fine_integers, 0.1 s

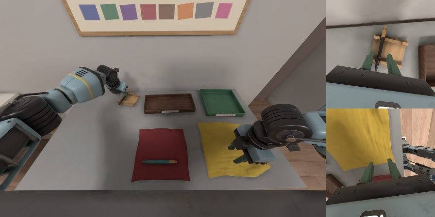R 324 -272 126, -1 6 -100, -100 1 1, 40. L 735 269 73, 39 0 -92, -25 -96 -10, 36. Base. Head 0 49. Camera 183 0 550, 66 0 -75, 0 -100 0
32435,-27179,12620,-21837,22091,685,3976,73509,26912,7258,-30035,4080,-6048,3589,0,0,0,-11,8509

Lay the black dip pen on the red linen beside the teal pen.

32432,-27174,12620,-21839,22091,685,3976,73709,26912,6958,-30037,4083,-6049,3589,-5,-4,0,-5,8497
